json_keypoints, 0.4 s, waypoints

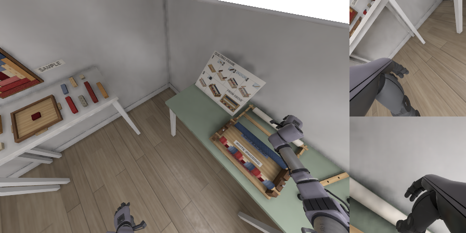R 428 -743 913, 18 -32 -93, 45 -81 36, 54, tips 15 13 124, 24 81 126, 5 81 126, -11 40 66, -27 38 59. L 84 265 753, -25 5 -97, -87 -45 20, 96, tips 15 12 123, 26 -105 124, 5 -106 125, -16 -106 122, -40 -102 103. Base. Camera 224 -10 1597, 47 -7 -88, -16 -99 0
{"right": {"points": [406.4, -704.6, 1024.9, 411.1, -712.8, 899.7, 444.6, -772.7, 926.6], "thumb": [14.9, 12.5, 124.4], "index": [23.6, 81.2, 125.6], "middle": [5.0, 81.4, 125.7], "ring": [-11.3, 39.9, 65.8], "little": [-27.0, 37.6, 59.0]}, "left": {"points": [114.6, 258.6, 868.8, 33.9, 238.8, 764.7, 134.5, 291.5, 741.2], "thumb": [15.0, 12.0, 123.1], "index": [25.9, -105.4, 124.4], "middle": [5.0, -106.2, 125.3], "ring": [-16.1, -106.4, 121.7], "little": [-39.7, -102.0, 103.2]}, "base": [0.0, 0.0, 0.000]}

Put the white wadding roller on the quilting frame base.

{"right": {"points": [425.8, -735.6, 992.0, 431.2, -745.9, 867.0, 464.7, -805.6, 895.3], "thumb": [15.0, 11.7, 124.4], "index": [23.8, 81.7, 125.6], "ring": [-11.4, 39.9, 65.9], "little": [-27.2, 37.9, 59.2]}, "left": {"points": [114.8, 258.7, 868.8, 33.9, 238.8, 764.7, 134.5, 291.5, 741.1]}, "base": [-0.1, 0.0, 0.000]}
